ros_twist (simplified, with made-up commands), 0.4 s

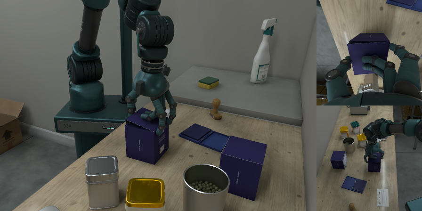R 465 321 116, -3 -7 -100, 39 92 -7, 26, tips 0 -54 144, 35 53 147, 12 -9 129, -12 -9 129, -35 53 148. Camera 1151 380 462, -91 -4 -40, -6 100 2

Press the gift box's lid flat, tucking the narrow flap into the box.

twist: {linear: {x: 0.000, y: 0.000, z: 0.000}, angular: {x: 0.00, y: 0.00, z: 0.00}}
gripper: {position: 0.037}
thumb: {thumb_x: 0.000, thumb_y: 0.000, thumb_z: 0.000}
index: {index_x: 0.000, index_y: -0.028, index_z: -0.002}
middle: {middle_x: 0.000, middle_y: 0.011, middle_z: 0.009}
ring: {ring_x: 0.000, ring_y: 0.021, ring_z: 0.014}
little: {little_x: 0.000, little_y: 0.003, little_z: 0.000}
